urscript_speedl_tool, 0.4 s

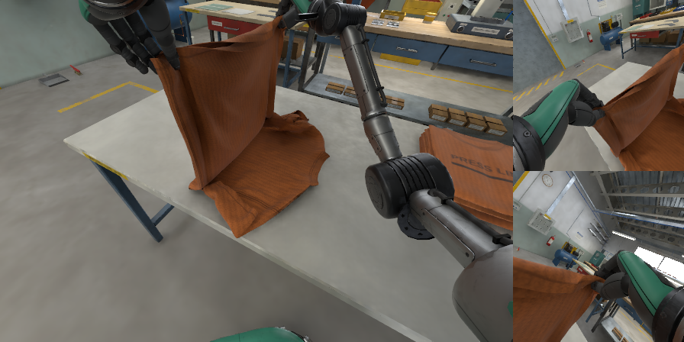R 71 115 666, -33 62 72, -23 -79 57, 0, tips 16 39 124, 22 52 126, 3 48 125, -13 47 121, -27 49 109. L -123 109 326, 15 90 42, 63 24 -74, 0, tips 14 -43 124, 22 -51 126, 3 -48 126, -12 -47 121, -28 -49 110. Base. Head -11 36. Camera 430, 3 73 68, 100 -4 0

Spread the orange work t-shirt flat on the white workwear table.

speedl(in_tool([0.001, 0.000, -0.002, 0.00, 0.00, 0.00]), a=5) # right
rq_move(255) # right
set_thumb([0.000, 0.000, 0.000]) # right
set_index([0.000, 0.000, 0.000]) # right
set_middle([0.000, 0.000, 0.000]) # right
set_ring([0.000, 0.000, 0.000]) # right
set_little([0.000, 0.000, 0.000]) # right
speedl(in_tool([0.000, 0.001, -0.002, 0.00, 0.00, 0.00]), a=5) # left
rq_move(255) # left
set_thumb([0.000, 0.000, 0.000]) # left
set_index([0.000, 0.000, 0.000]) # left
set_middle([0.000, 0.000, 0.000]) # left
set_ring([0.000, 0.000, 0.000]) # left
set_little([0.000, 0.000, 0.000]) # left
set_base([0.000, 0.000, 0.000])
set_head([0.00, 0.00])
